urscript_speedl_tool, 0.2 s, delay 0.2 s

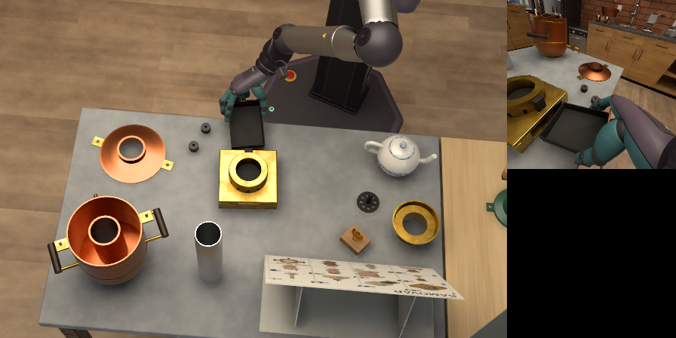R 33 1737 991, 5 90 -44, -100 1 -10, 83, tips 15 0 124, 24 98 126, 6 97 125, -10 43 56, -22 42 51. Base. Camera 2571, 3 90 43, 100 -3 0

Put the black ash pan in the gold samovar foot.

speedl(in_tool([0.003, -0.001, 0.007, 0.00, 0.00, 0.00]), a=5)
rq_move(74)
set_thumb([0.000, 0.000, 0.000])
set_index([0.000, 0.000, 0.000])
set_middle([0.000, 0.000, 0.000])
set_ring([0.000, 0.000, 0.000])
set_little([0.000, 0.000, 0.000])
set_base([0.000, 0.000, 0.00])
